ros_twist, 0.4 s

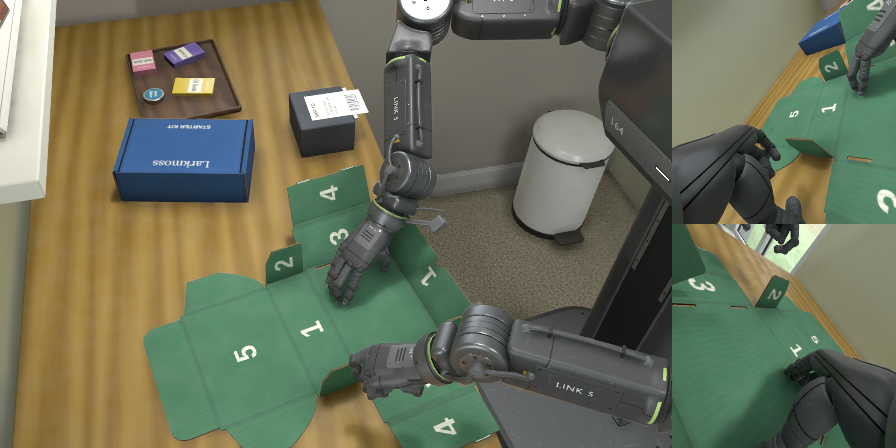R 555 -53 13, 3 1 -100, 91 42 3, 81, tips 13 -11 102, 17 88 105, 3 90 105, -11 90 102, -24 88 86. L 618 174 90, 7 -4 -100, -81 57 -8, 29, tips 13 -11 91, 13 -67 91, 5 -37 63, -8 -34 55, -18 -33 50. Base. Camera 857 609 958, -24 -63 -74, -94 34 1

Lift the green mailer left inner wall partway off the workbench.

right_twist: {linear: {x: 0.000, y: 0.001, z: 0.000}, angular: {x: 0.00, y: 0.00, z: 0.00}}
right_gripper: {position: 0.072}
right_thumb: {thumb_x: 0.000, thumb_y: 0.000, thumb_z: 0.000}
right_index: {index_x: 0.000, index_y: 0.000, index_z: 0.000}
right_middle: {middle_x: 0.000, middle_y: 0.000, middle_z: 0.000}
right_ring: {ring_x: 0.000, ring_y: 0.000, ring_z: 0.000}
right_little: {little_x: 0.000, little_y: 0.000, little_z: 0.000}
left_twist: {linear: {x: -0.122, y: 0.144, z: -0.085}, angular: {x: -0.09, y: -0.10, z: -0.29}}
left_gripper: {position: 0.029}
left_thumb: {thumb_x: 0.000, thumb_y: 0.000, thumb_z: 0.000}
left_index: {index_x: 0.000, index_y: 0.000, index_z: 0.000}
left_middle: {middle_x: 0.000, middle_y: 0.000, middle_z: 0.000}
left_ring: {ring_x: 0.000, ring_y: 0.000, ring_z: 0.000}
left_little: {little_x: 0.000, little_y: 0.000, little_z: 0.000}
cmd_vel: {linear: {x: 0.000, y: 0.000}, angular: {z: 0.000}}
